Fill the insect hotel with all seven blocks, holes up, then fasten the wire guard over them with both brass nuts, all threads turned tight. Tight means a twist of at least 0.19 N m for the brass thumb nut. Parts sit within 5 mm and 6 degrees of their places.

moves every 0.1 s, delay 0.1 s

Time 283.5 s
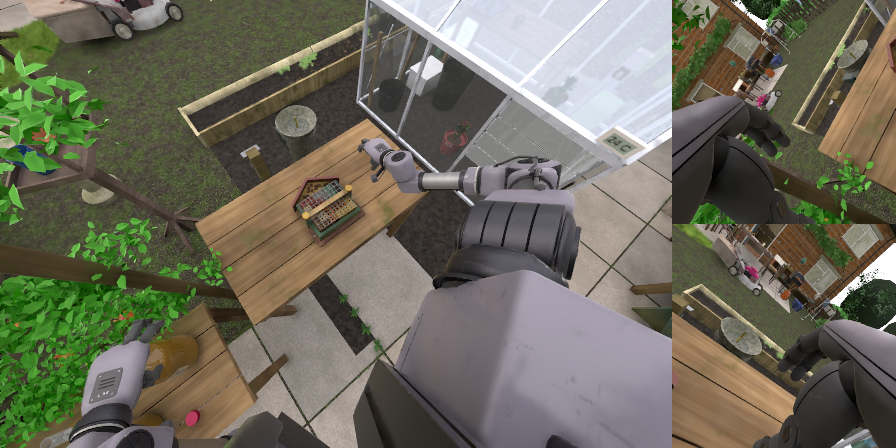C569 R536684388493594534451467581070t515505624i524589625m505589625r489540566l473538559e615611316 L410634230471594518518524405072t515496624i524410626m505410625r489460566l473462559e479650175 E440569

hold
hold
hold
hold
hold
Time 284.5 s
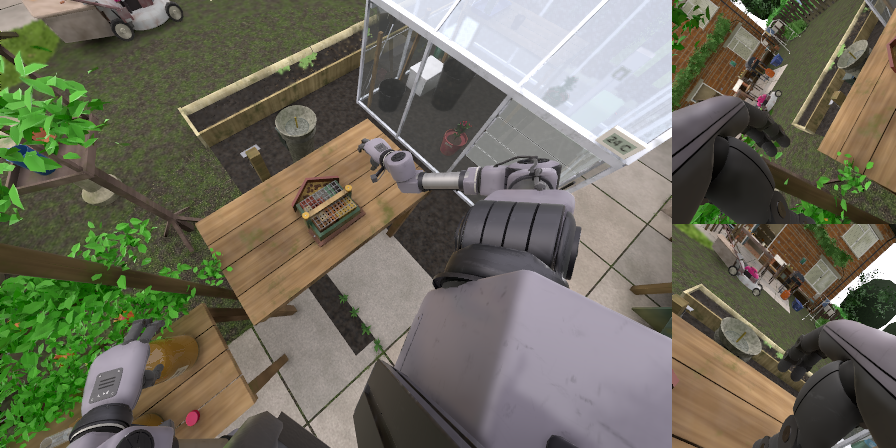C569 R536684388493594534451467581070t515505624i524589625m505589625r489540566l473538559e615611316 L410634230471594518518524405072t515496624i524410626m505410625r489460566l473462559e479650175 E440569

done
